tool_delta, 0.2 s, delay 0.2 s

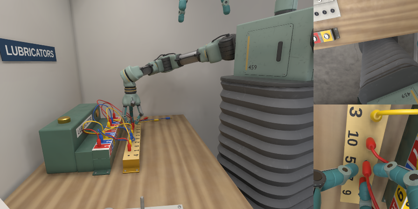R -134 299 886, 0 100 -1, -96 0 29, 24, tips 0 -20 146, 17 10 147, -17 9 147. L 116 -134 556, 0 100 0, -40 0 91, 142, tips 0 82 147, 71 -41 147, -71 -41 147. Base. Camera 384, -1 23 97, 100 3 0

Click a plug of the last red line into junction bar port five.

R500502501500500500483t500509500i492495500m508495500 L500500500500500500500 B500500500
